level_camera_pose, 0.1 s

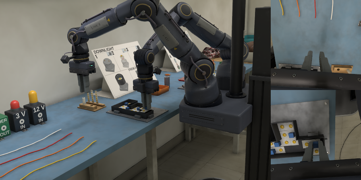R 27 435 1269, 0 100 0, 78 0 -62, 13. L -231 324 1200, 1 100 0, -78 1 63, 18. Base. Camera 486, -2 27 96, 100 6 0
R507609567500600500578500438013 L442581550501600500422501563018 B500500500

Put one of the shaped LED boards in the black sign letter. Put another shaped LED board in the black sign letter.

R507610567500600500578500438007
